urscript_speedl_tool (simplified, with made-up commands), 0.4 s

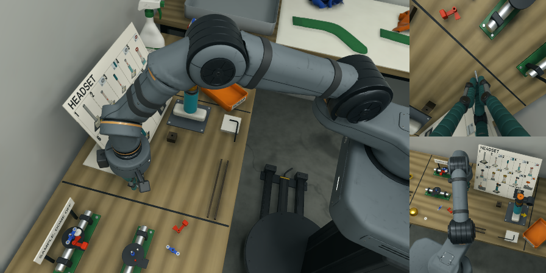R -137 732 356, -3 100 5, -30 3 -95, 8. Base. Camera 792, 7 81 59, 100 -8 0

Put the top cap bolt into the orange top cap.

speedl(in_tool([0.007, -0.115, -0.123, 0.46, -0.45, 0.11]), a=5)
rq_move(244)
set_base([0.000, 0.000, 0.000])
